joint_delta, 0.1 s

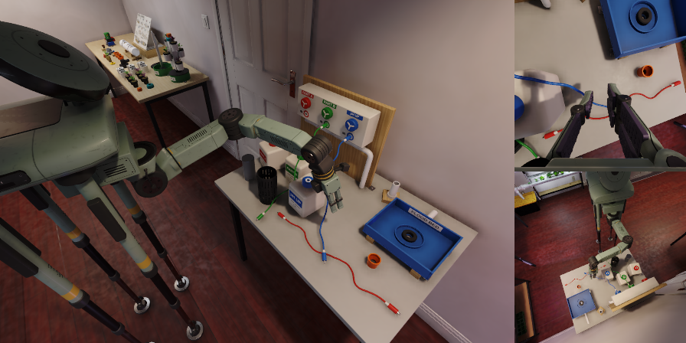R joints -11 102 85 84 91 83 -70, 773 -344 165, 27 -17 -95, -10 -98 15, 23. Torso joints 614. Base. Camera 316 -769 864, 29 68 -67, 89 -45 -7

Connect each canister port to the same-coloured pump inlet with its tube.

R532484505479469519296500 B500500500
